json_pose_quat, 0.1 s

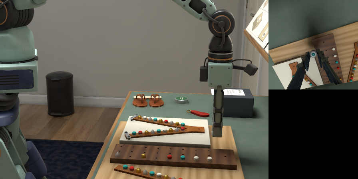R 569 -319 87, 1 -1 -100, -37 -93 1, 27. Base. Camera 119 -1340 498, 20 94 -27, 98 -21 0
{"arm": {"position": [0.569, -0.319, 0.087], "rotation": [0.006, 0.982, -0.187, 0.005], "gripper": 0.027}, "base": [0.000, 0.000, 0.000]}

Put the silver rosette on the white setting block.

{"arm": {"position": [0.567, -0.278, 0.087], "rotation": [0.002, 0.980, -0.200, 0.001], "gripper": 0.000}}
